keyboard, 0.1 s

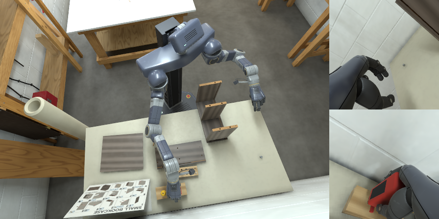R -12 1096 -38, 5 100 -2, 2 -2 -100, 36, tips 10 22 124, 21 72 125, 6 74 125, -12 64 121, -27 68 109. L 513 1074 465, 27 86 -43, 4 44 90, 40, tips 15 -19 124, 23 -74 125, 6 -74 125, -10 -40 66, -21 -39 60. Base. Camera 2031, -7 91 40, 100 8 0

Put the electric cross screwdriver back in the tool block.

R> x1 thumb -1 -9 2 index 1 6 1 middle 0 4 1 ring 0 2 0 little 0 2 0 L> x1
